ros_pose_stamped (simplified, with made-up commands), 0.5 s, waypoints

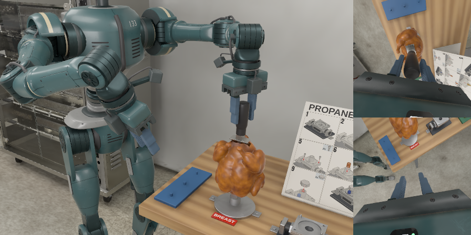R 608 -180 1130, -2 47 -88, 100 4 0, 34. L 604 113 1125, 0 1 -100, 9 100 1, 42. Base. Camera 1189 -523 1468, -75 54 -38, 58 81 1
right_pose: {position: {x: 0.6081, y: -0.1799, z: 1.1302}, orientation: {x: -0.672, y: -0.700, z: -0.167, w: 0.175}}
right_gripper: {position: 0.0341}
left_pose: {position: {x: 0.6038, y: 0.1127, z: 1.1246}, orientation: {x: 0.047, y: 0.999, z: 0.006, w: 0.001}}
left_gripper: {position: 0.0415}
base: {forward: 0.0000, left: 0.0000, turn_left: 0.000}

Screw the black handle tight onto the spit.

right_pose: {position: {x: 0.6081, y: -0.1799, z: 1.1303}, orientation: {x: -0.672, y: -0.700, z: -0.166, w: 0.175}}
left_pose: {position: {x: 0.6039, y: 0.1128, z: 1.1244}, orientation: {x: -0.446, y: 0.895, z: 0.004, w: 0.002}}
